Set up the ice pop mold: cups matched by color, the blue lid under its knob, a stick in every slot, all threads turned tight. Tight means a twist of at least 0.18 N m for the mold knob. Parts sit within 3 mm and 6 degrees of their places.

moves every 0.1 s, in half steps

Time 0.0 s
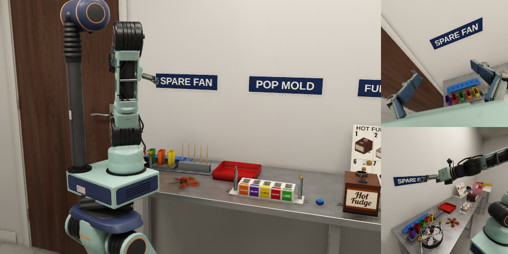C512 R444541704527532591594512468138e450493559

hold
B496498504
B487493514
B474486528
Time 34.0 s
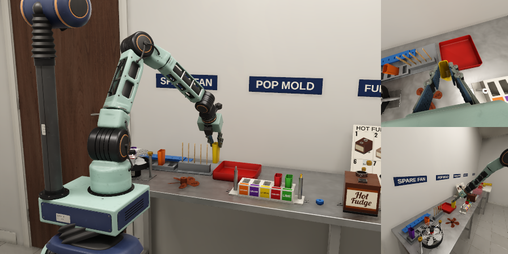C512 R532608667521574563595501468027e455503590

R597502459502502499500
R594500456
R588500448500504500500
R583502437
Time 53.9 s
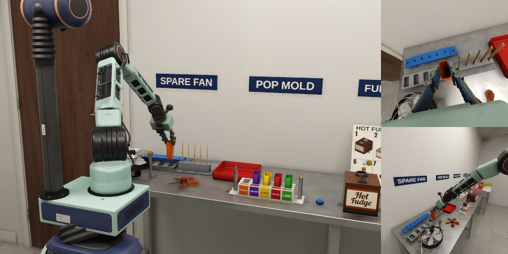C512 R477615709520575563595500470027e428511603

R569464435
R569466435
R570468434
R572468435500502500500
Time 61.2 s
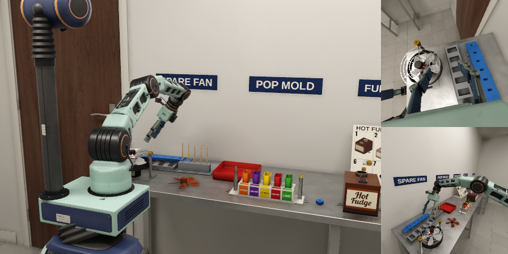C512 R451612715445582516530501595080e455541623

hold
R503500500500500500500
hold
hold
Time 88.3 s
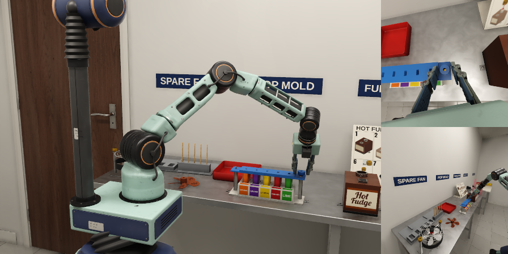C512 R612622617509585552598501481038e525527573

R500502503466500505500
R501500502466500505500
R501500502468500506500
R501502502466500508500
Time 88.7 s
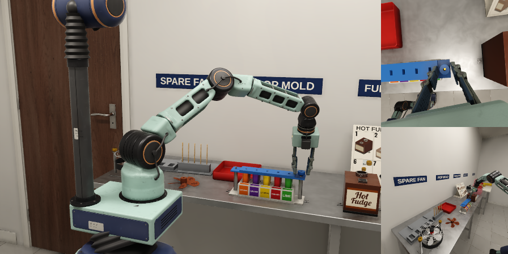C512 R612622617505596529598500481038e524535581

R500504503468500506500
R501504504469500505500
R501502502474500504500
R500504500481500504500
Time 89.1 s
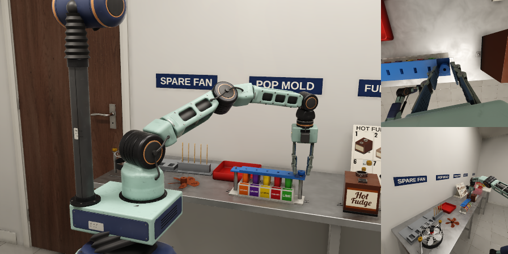C512 R612623618501600506598500481038e529547585

R500502500487500502500
hold
hold
hold
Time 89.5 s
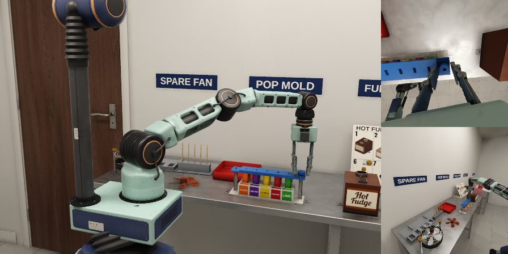C512 R612623618500600499598500481038e531552585

hold
R500500500500500500485
hold
hold
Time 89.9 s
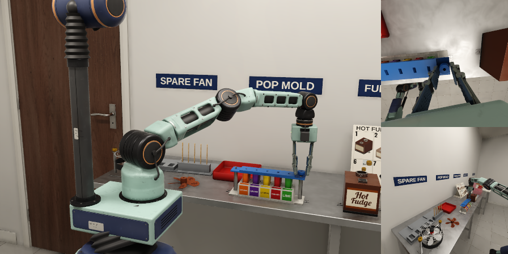C512 R612623618500600500598500481028e531552585

hold
hold
R500502500501500502495
R500502500501512502500
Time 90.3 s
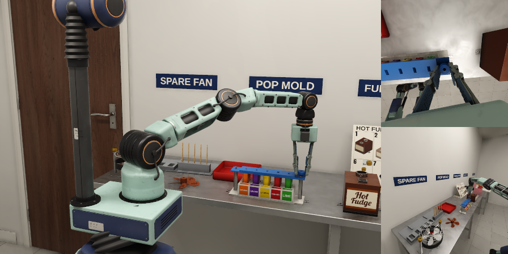C512 R612623618500600500598500481027e531552584

R500500500500540500500
R500500500500568500500
R500500500500590500500
R500500500500604500500
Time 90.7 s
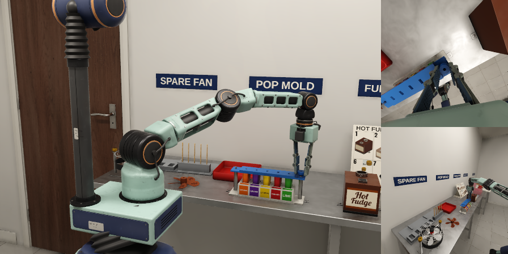C512 R612623618500600500572500430027e531552585

R500500500500606500500
R500500500500604500500
R500500500500604500500
R500500500500606500500
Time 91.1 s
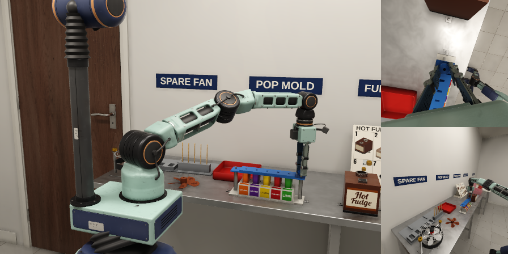C512 R612623618500600500511500401027e530554586

R500500500500608500500
R500500500500606500500
R500500500500606500500
R500500500500606500500
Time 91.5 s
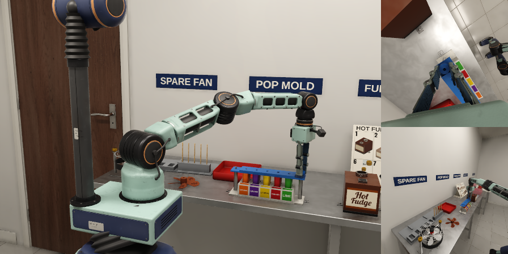C512 R612623618500600500428500430027e530555587

R500500500500608500500
R500500500500608500500
R500500500500606500500
R500500500500606500500
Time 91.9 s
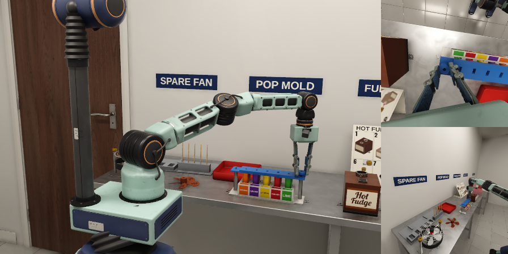C512 R612623618500600500400500505027e530556588

R500500500500606500500
R500500500500600500500
R500500500500588500500
R500500500500566500500
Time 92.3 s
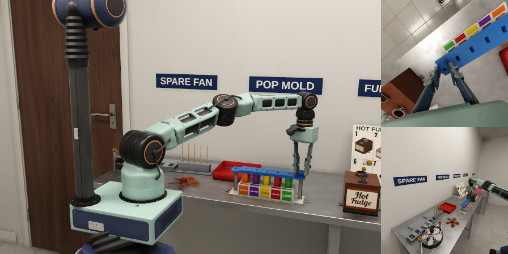C512 R612623618500600500427500568027e530557588

R500500500500534500500
hold
hold
R500498500500500500512
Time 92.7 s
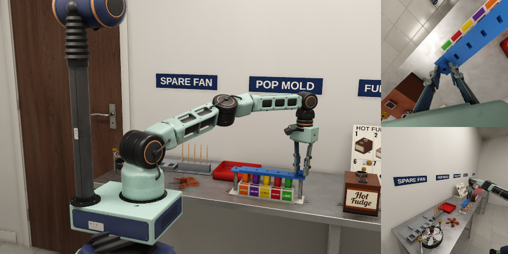C512 R612623618500600500434500575027e530557588

hold
hold
hold
R500502500500498500500
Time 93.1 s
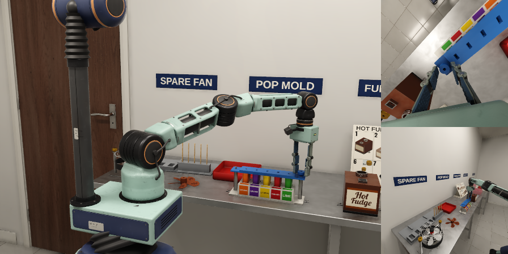C512 R612623618500600500434500575039e530557588

R500502500500474500500
R500500500500442500500
R500498500500418500500
R500500500500402500500
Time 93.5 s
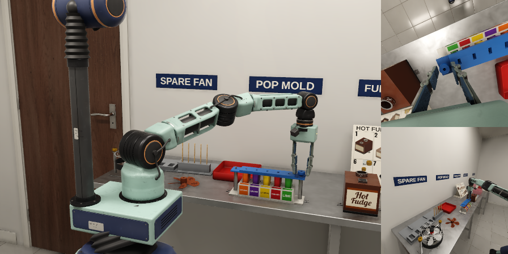C512 R612623618499600500407499536039e530557588

R500500500500392500500e498488494
R500500500502392499500
R500498500502394499500
R500500500499394498500
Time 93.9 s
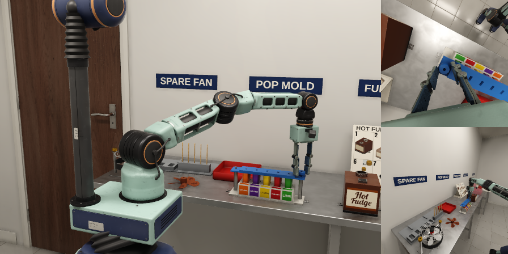C512 R612623618500600501410500456039e530555587

R500500500499390498500
R500500500500392500500
R500500500500392500500
R502500499500394500500
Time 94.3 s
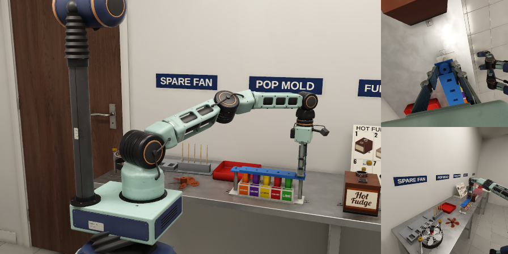C512 R612623618500600500471500404039e530554586

R500500500500394500500
R500500500500392500500
R498500501499390498500
R500500500500392500500
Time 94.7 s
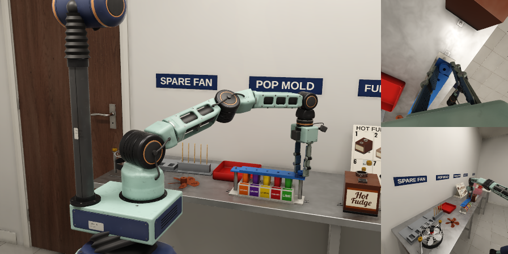C512 R612623618500600500550500413039e530553586

R500500500500392500500
R502500499500392500500
R498500501502392499500
R500500500502392499500
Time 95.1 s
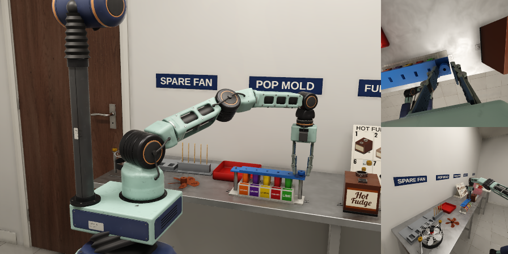C512 R612623618500600501598500478039e531552585

R500500500500390500500
R500500500500394500500
R500500497500392500500
R500498500500392500500e502492489
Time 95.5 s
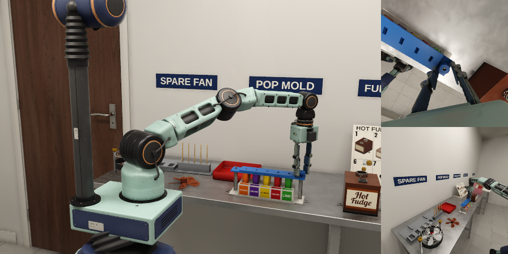C512 R612623618499600501588500547039e531551584

R500500500499392498500
R500500500500392500500
R500500500500402500500
R500500500500418500500
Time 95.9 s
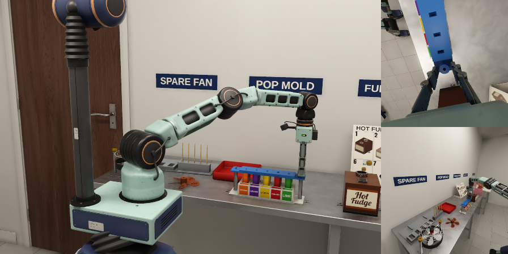C512 R612623618500600500522500598039e532550583

R500500500500448500500
R500500500500480500500
hold
hold
R500500500500500500484
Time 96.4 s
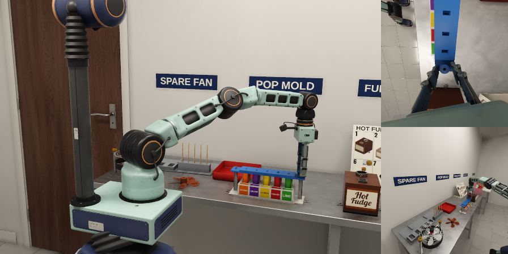C512 R612623618500600500506500600039e532550582

hold
hold
hold
hold
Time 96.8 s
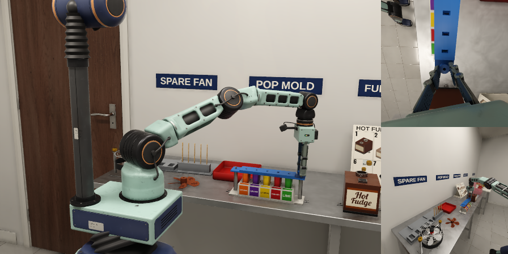C512 R612623618500600500506500600027e532550582

hold
R500500500500504500495
R500500500500526500500
R500500500500556500500
R500500500500584500500
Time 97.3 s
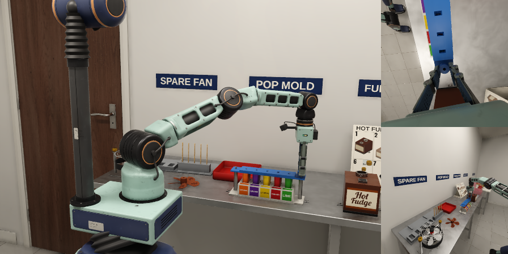C512 R612623618500600500527500596027e532550583

R500500500500598500500
R500500500500604500500
R500500500500610500500
R500500500500608500500
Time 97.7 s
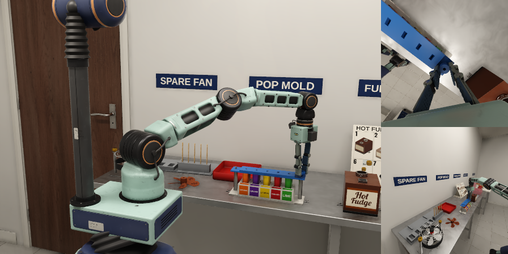C512 R612623618500600500587500549027e531551584

R500500500500608500500
R500500500500606500500
R500500500500608500500
R500500500500608500500
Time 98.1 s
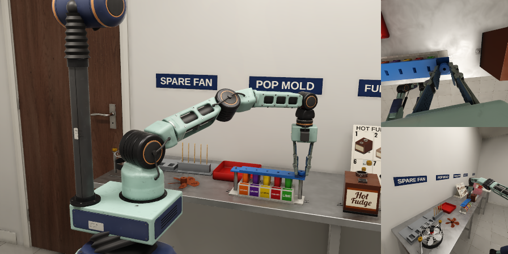C512 R612623618500600500595500470027e531552585

R500500500500608500500
R500500500500610500500
R500500500500608500500
R500500500500608500500
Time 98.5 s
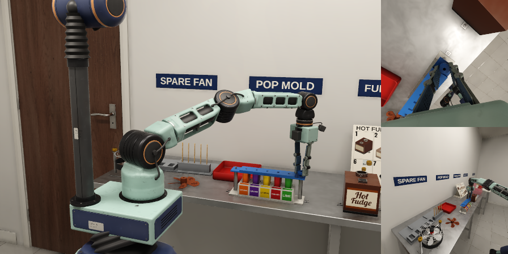C512 R612623618500600500543500410027e530553586

R500500500500608500500
R502500499500610500500
R502500499500608500500
R502500499500608500500
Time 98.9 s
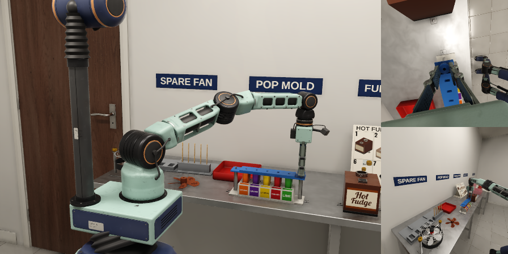C512 R612623618500600500463500407027e530555587

R502500499500606500500
R502500499500606500500
R502500499500610500500
R500498500500610500500
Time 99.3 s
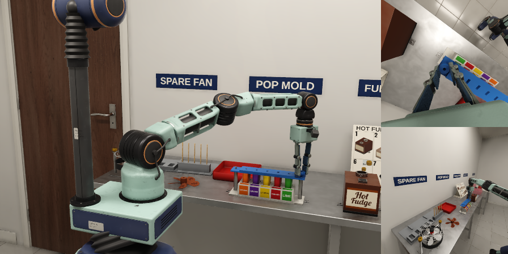C512 R612623618499600500407499463027e530556587

R500498500500608500500
R499498498500608500500
R499498498500608500500
R499498498500596500500
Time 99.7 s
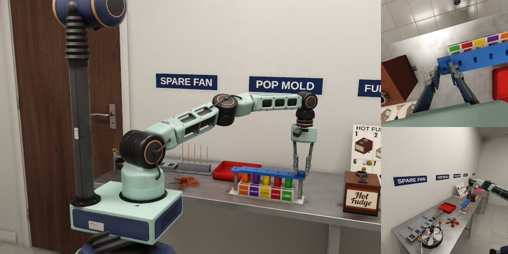C512 R612623618500600500410500543027e530557588

R499498498500582500500
R499498498500552500500
R499498498500520500500
hold
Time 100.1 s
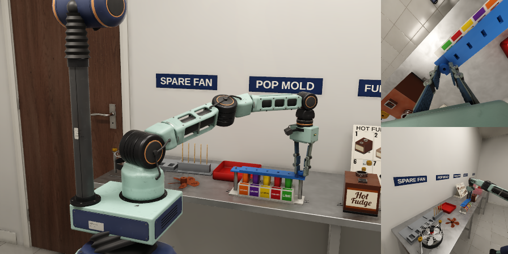C512 R612623618500600500434500575027e529557589

hold
R499498498500498500512
hold
hold
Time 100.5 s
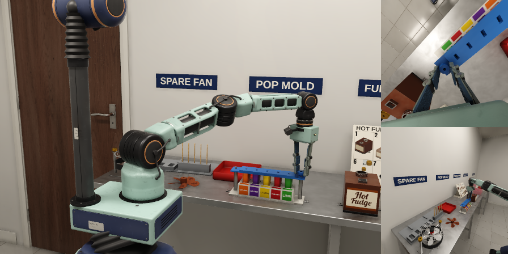C512 R612623618500600500434500575035e529557589

hold
R501502502500498500500
R500500500500474500500
R500500500500442500500
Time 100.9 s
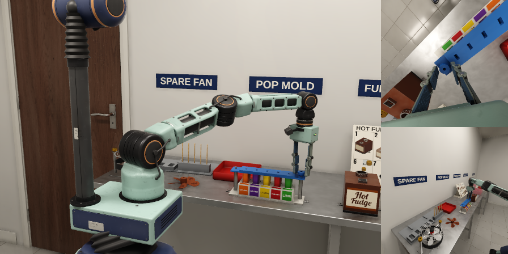C512 R612623618500600500428500570039e529557589

R500500500500416500500
R500500500500402500500
R500500500500396500500
R500500500500392500500
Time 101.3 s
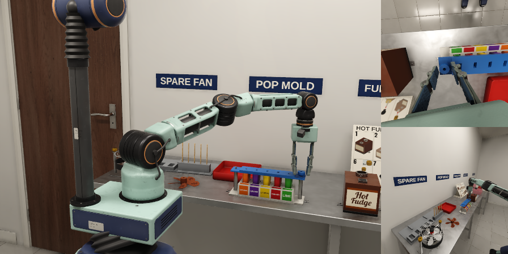C512 R612623618499600500400499506039e530557588

R500500500500392500500
R500500500500392500500
R500500500502392499500
R500500500502394499500
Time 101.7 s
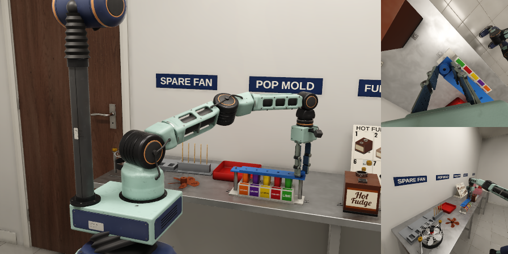C512 R612623618499600501427500431039e530556587

R498498501499390498500
R500500500499390498500
R500500500500392500500
R502500499500392500500
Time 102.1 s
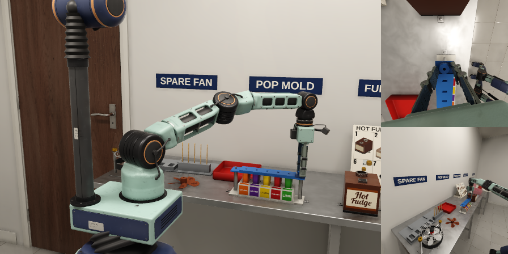C512 R612623618500600500501500400039e530555587

R500500500500392500500e504490492
R500500500500392500500
R500498500500392500500
R500500500500392500500
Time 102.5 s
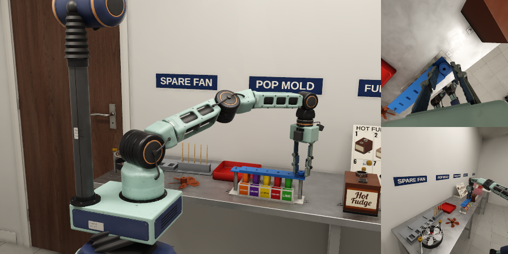C512 R612623618499600500574501432039e531553586

R498500501500392500500
R500500500502392499500
R500500500502392499500
R500500500500392500500
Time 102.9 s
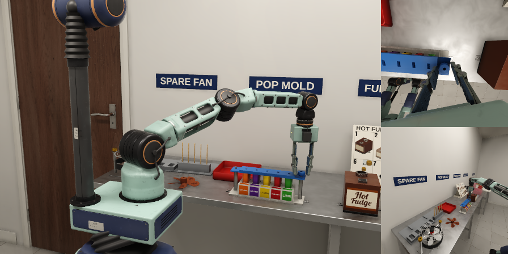C512 R612623618500600501600500509039e530552585

R500500500500394500500
R500500500500392500500
R500500500499390498500
R500500500499396498500
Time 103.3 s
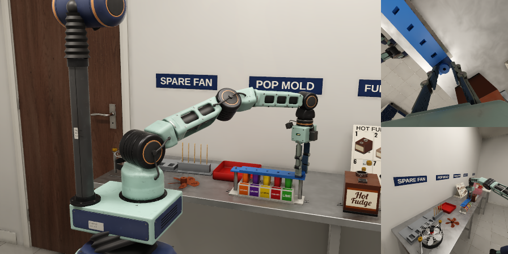C512 R612623618500600500562500579039e531551584

R500500500500404500500
R502500499500418500500
R502500499500450500500
R498500501500480500500
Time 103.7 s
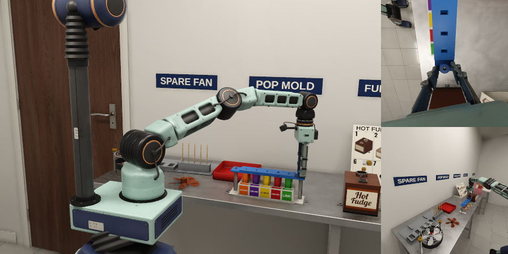C512 R612623618500600500508500600039e531551584

hold
hold
R500500500500502500484
hold
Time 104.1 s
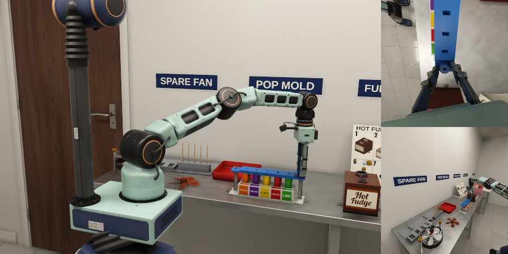C512 R612623618500600500506500600038e531550584

hold
hold
R500500500500502500500
R500500500500526500500
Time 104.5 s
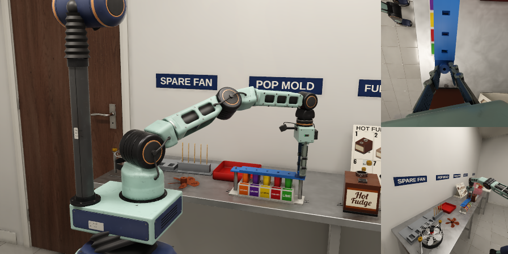C512 R612623618500600500507500600027e531550584

R500500500500556500495
R500500500500582500500
R500500500500598500500
R500500500501606502500
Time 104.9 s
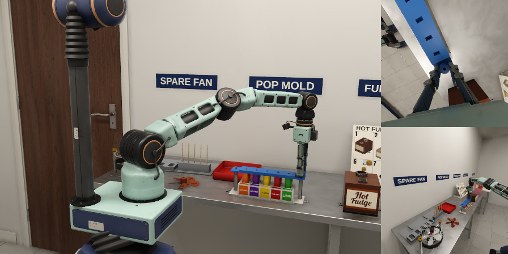C512 R612623618500600500560500580027e531551585

R500498500501608502500
R500498500500608500500
R500498500500608500500
R500498500500608500500
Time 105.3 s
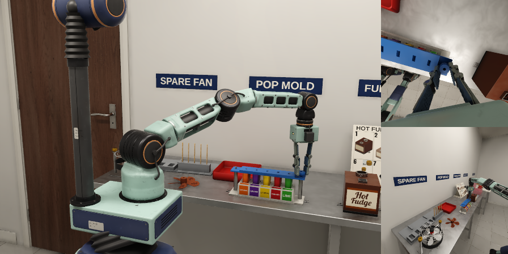C512 R612623618500600501599500511027e530552586

R500498500500610500500
R500498500500608500500
R500498500500608500500
R500498500500610500500e505500496
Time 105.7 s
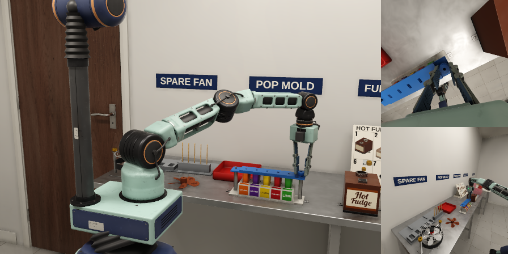C512 R612623618500600500582500442027e530553587

R500498500500606500500
R500498500501606502500
R500498500501608502500
R500498500500608500500
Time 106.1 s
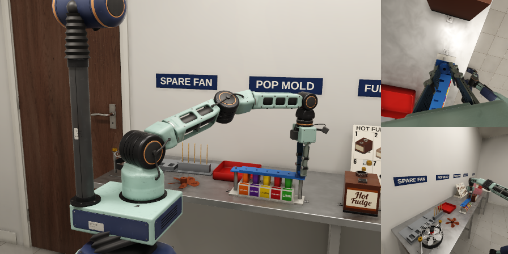C512 R612623618500600500503500400027e530554587

R500498500500608500500
R500498500500608500500
R500498500500608500500
R500498500500608500500
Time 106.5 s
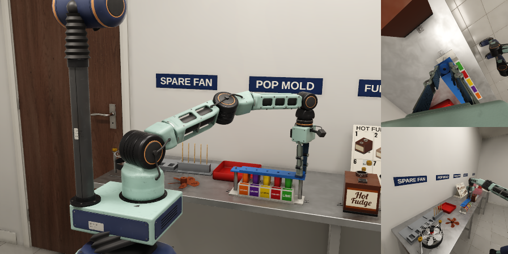C512 R612623618500600500429500429027e530555588

R500498500500608500500
R500498500500610500500
R500498500500608500500
R500498500500606500500
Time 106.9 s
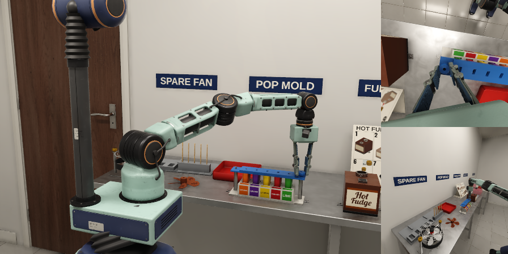C512 R612623618500600500400500494027e529556588

R500498500500606500500
R500498500500596500500
R500498500500582500500
R500498500500552500500
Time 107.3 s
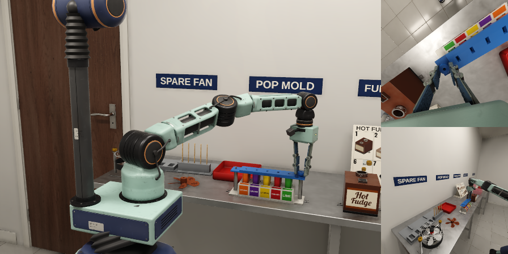C512 R612623618500600500427500569027e530557588

R500498500500520500500
hold
hold
R500498500500500500512
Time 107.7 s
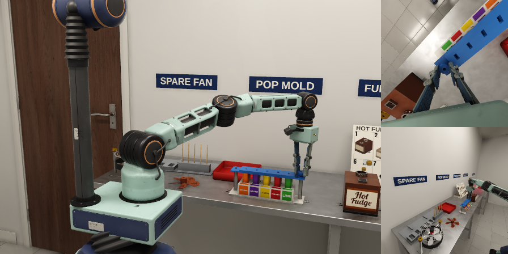C512 R612623618500600500434500575027e530558588

hold
hold
hold
R499500498500488500500
